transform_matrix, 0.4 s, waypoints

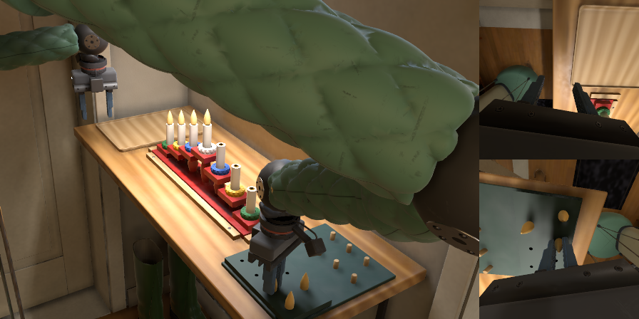R 474 -405 36, 0 0 -100, -100 -5 0, 14. L 644 310 106, 0 1 -100, 88 -48 0, 56. Base. Camera -169 -800 684, 71 53 -47, 62 -78 5
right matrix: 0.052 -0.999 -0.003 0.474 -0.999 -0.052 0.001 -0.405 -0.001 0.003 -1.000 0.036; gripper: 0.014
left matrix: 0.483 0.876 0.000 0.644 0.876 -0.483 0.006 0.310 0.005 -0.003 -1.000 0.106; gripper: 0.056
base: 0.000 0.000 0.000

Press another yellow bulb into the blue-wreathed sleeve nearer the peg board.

right matrix: 0.052 -0.999 -0.003 0.475 -0.999 -0.052 0.001 -0.404 -0.001 0.003 -1.000 0.067; gripper: 0.000
left matrix: 0.483 0.876 0.001 0.644 0.876 -0.483 0.005 0.310 0.004 -0.002 -1.000 0.107
